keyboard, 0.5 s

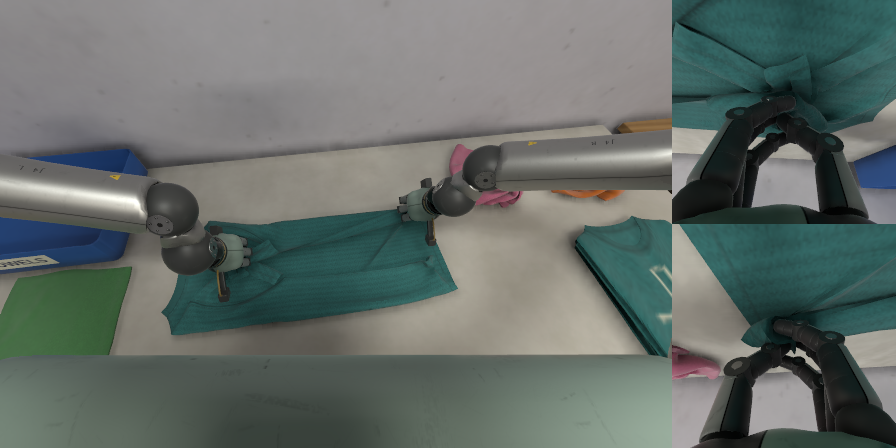R 206 613 429, -7 87 49, -99 0 -13, 0, tips 0 0 141, 23 -1 142, 0 16 149, -23 -4 142. L -242 601 287, -6 91 41, -99 0 -14, 0, tips 0 0 142, 23 3 143, 0 -13 148, -23 7 141. Base. Head 0 58. Camera 650, 0 85 53, 100 0 0

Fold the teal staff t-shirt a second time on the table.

L> d1 s6
